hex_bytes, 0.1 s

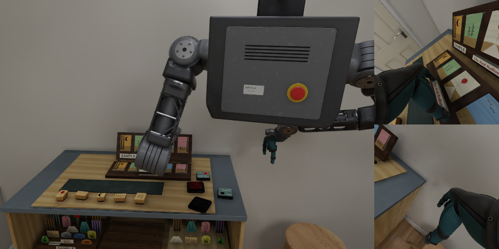R 390 529 1102, -1 100 -1, -10 1 100, 53, tips 15 0 124, 15 93 125, 6 44 74, -10 40 66. L -168 599 1097, 0 100 0, 100 0 -2, 59, tips 15 3 125, 14 -97 126, 6 -45 63, -10 -42 56. Base. Camera 652, 1 33 95, 100 -2 0

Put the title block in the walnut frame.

80080080080080080071D8008008008008008008008008008008008007DB7FE81B8008008008AF800800800800800800800800800800800800800800800
